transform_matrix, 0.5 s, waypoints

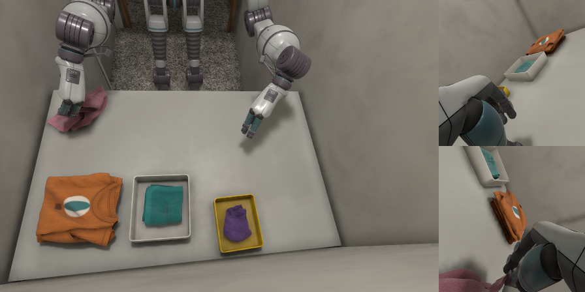R 550 -386 112, 12 -53 -84, 99 11 7, 0, tips 22 53 153, 32 68 155, 7 58 153. L 646 228 99, 19 -15 -97, -77 60 -24, 44, tips 21 -26 153, 30 -90 154, 6 -90 154. Base. Camera 1035 -42 822, -40 18 -90, 14 98 13
right matrix: -0.061 0.991 0.118 0.550 0.840 0.114 -0.531 -0.386 -0.539 0.067 -0.839 0.112; gripper: 0.000; thumb: 0.022 0.053 0.153; index: 0.032 0.068 0.155; middle: 0.007 0.058 0.153
left matrix: -0.614 -0.767 0.187 0.646 -0.789 0.596 -0.148 0.228 0.001 -0.239 -0.971 0.099; gripper: 0.044; thumb: 0.021 -0.026 0.153; index: 0.030 -0.090 0.154; middle: 0.006 -0.090 0.154
base: 0.000 0.000 0.000

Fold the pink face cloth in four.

right matrix: -0.058 0.963 0.261 0.582 0.893 0.167 -0.418 -0.360 -0.446 0.209 -0.870 0.163; thumb: 0.024 0.081 0.141; index: 0.029 0.049 0.146; middle: 0.007 0.051 0.150
left matrix: -0.614 -0.767 0.187 0.646 -0.789 0.596 -0.148 0.228 0.002 -0.239 -0.971 0.098; thumb: 0.021 -0.025 0.153; middle: 0.006 -0.091 0.154
